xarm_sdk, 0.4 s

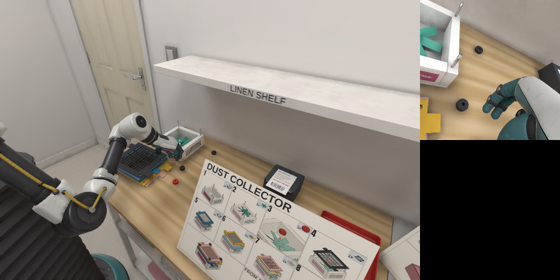R 406 -443 101, 0 -2 -100, 64 -77 1, 40, tips 15 19 124, 24 74 125, 6 74 126, -10 40 66, -22 39 59. Base. Camera -220 -768 647, 81 20 -55, 23 -97 -1
arm.set_servo_cartesian([406.1, -443.1, 101.3, 179.5, 0.7, 39.6])
arm.set_gripper_position(352)
arm.move_thumb(15.0, 19.4, 124.5)
arm.move_index(23.7, 74.1, 125.3)
arm.move_middle(5.8, 74.1, 125.7)
arm.move_ring(-9.8, 40.0, 66.3)
arm.move_little(-21.5, 39.3, 59.3)
base.move(0.0, 0.0, 0.0)

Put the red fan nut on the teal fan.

arm.set_servo_cartesian([372.0, -470.7, 62.0, 179.8, 0.2, 39.6])
arm.set_gripper_position(358)
arm.move_thumb(15.2, 19.7, 124.1)
arm.move_index(23.7, 74.2, 125.3)
arm.move_middle(5.8, 74.0, 125.7)
arm.move_ring(-9.9, 40.1, 66.5)
arm.move_little(-21.1, 39.5, 59.1)
base.move(0.1, 0.1, 0.0)
